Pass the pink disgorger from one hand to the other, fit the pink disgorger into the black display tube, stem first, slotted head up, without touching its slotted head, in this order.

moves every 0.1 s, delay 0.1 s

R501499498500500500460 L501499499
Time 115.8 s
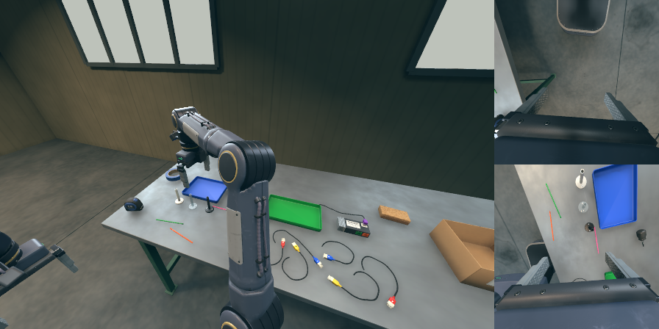C532 R451601384500600500545500589110e500545322 L381617294500600500455500411110e416553224

R503503500500500500460 L505500502501500500500
R507510503500500500460 L512500507503500499500
R512519507 L522500515506499498500
R516526510500499500460 L531500521509498497500
R519533512501498500460 L537500526511498496500
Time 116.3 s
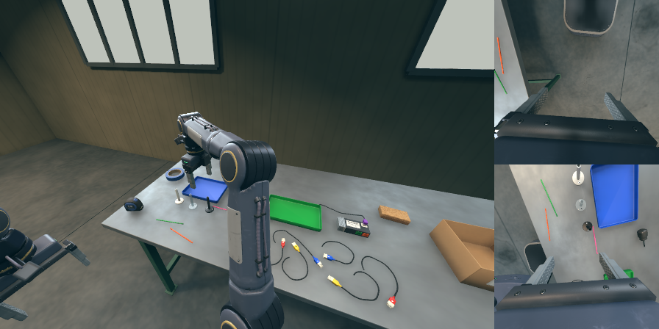C532 R455607387500600499545500589080e500545323 L387618299502600506456506410110e417552224

R521538513501498500460 L541500530512498495500
R520540513500497501500 L543500532513498495500
R520542514500497501500 L544500533514498494500
R520543513501496500500 L544499533515498494500
R518545511501495500500 L544499533515497494500
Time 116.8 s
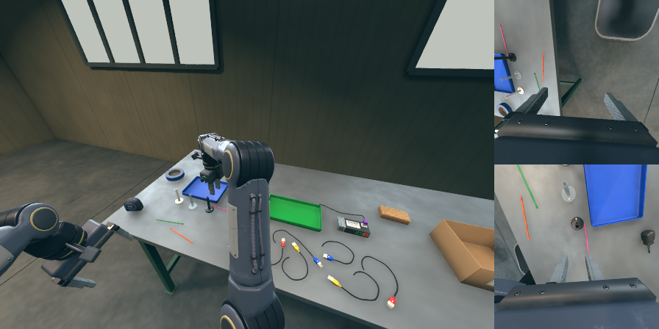C532 R465629394500600499540501592033e500548327 L410618316511595529461531413110e421550224

R516545509501496500500 L544498534515497494500
R514545509500496500500 L543498534516497494500
R510542506500496500500 L542498534517498494500
R507536503 L541498534517498493500
R504526501501499500500 L537497531516498494500
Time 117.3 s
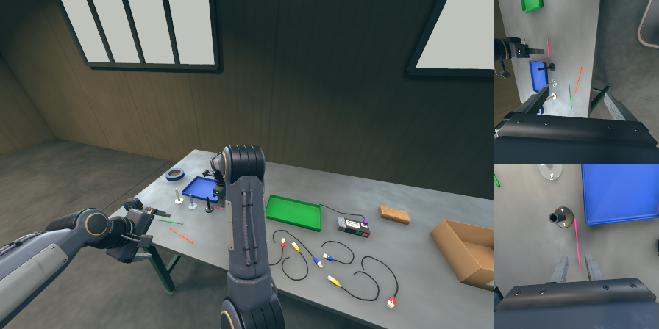C532 R472654399500600499533501595033e497554336 L433618335518581556470558424110e425549226

R502518500 L530497526515497495500
R500509499 L523497519511498496500
R500504499 L516497513508499497500
L510498508506499498500
R501499499 L506499504504499499500
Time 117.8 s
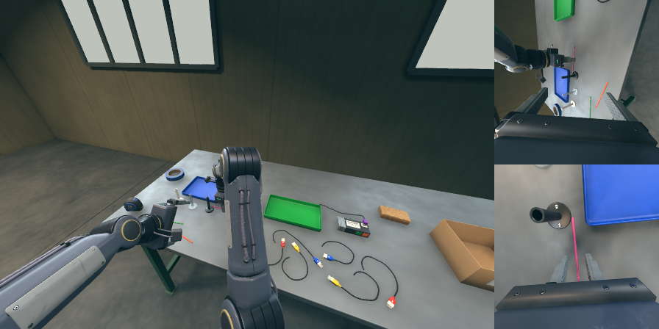C532 R473661400500600500532500595033e495557339 L446617347522566572478575438110e427551231

L504499502502500499500
hold
hold
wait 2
L500499498
R501498498 L500498497
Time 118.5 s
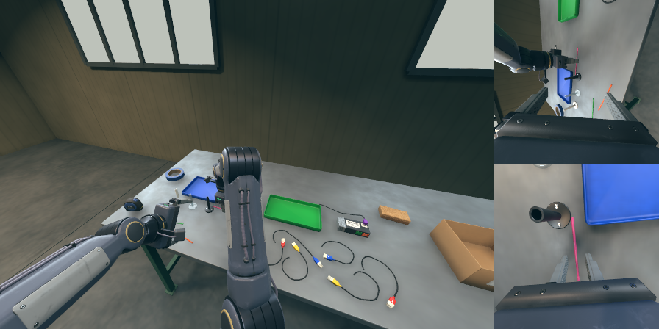C532 R473661400500600500532500595033e496557339 L447617348523564573479577439110e427551232

hold
R500498498
hold
hold
R500503499500500500489
R500507498
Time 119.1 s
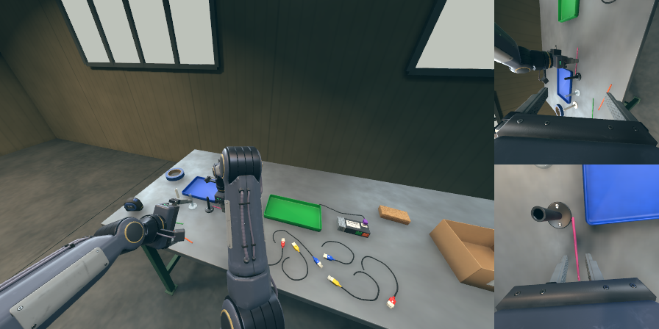C532 R473661400500600500532500595033e496557339 L447616348523564573479577439110e427551232

R500506499
R500503499
hold
R500500498
R500499498500500500478
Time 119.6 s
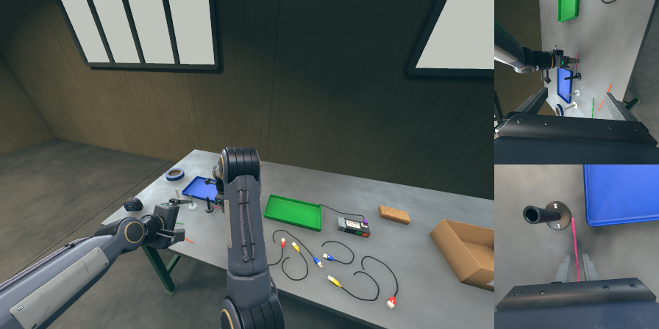C532 R473664400500600500532500595022e495558340 L447616348523564573479577439110e427551232

hold
hold
hold
hold
hold
R500491499 L505499501503500499460
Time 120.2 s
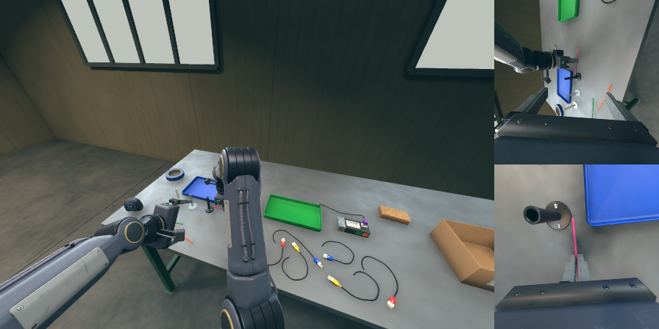C532 R473664399500600500532500595004e495558340 L447616348523564573479577439110e427551232

R500481499 L510499504505499498460
R501471499 L514498507508498497460
R501463499 L518497510511498496500
R500456499 L520497514514498495460
R500452498 L520498516515498494460
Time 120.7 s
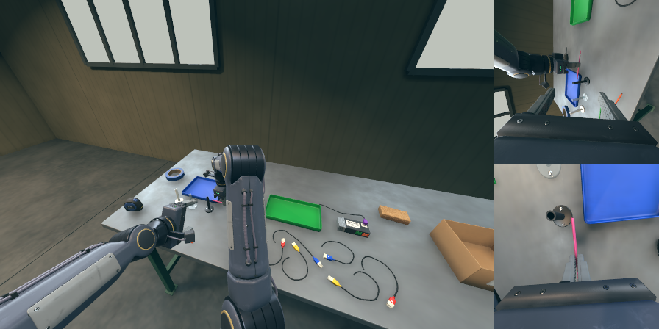C532 R473650400500600500532500595004e497554336 L454616353524552582485585450078e426552233

R500452498 L519496516515497494463
R500451498 L519495517515497494500
R499453495497498500500 L518494518515498495500
R496457490494496499500 L515494518515498495500e492525523
R491464483491494497500 L513494519516497494500e494528525
